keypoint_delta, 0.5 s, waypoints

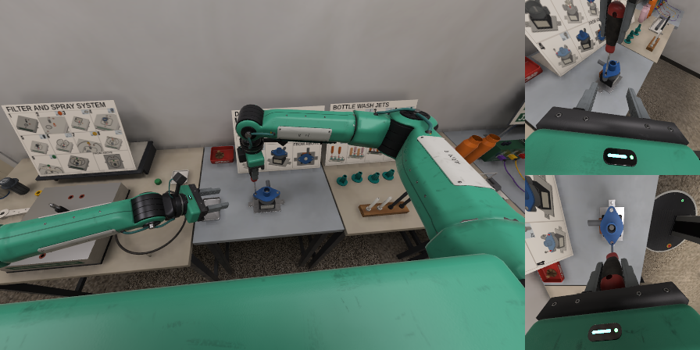R -30 520 407, 0 100 1, 26 1 -97, 33. L -139 550 319, 74 50 45, 53 -2 -85, 55. Base. Head -5 53. Camera 1620, 0 80 60, 100 0 0

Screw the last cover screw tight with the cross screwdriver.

R503498499496500456504499540 L500500500 B500500500 E499499
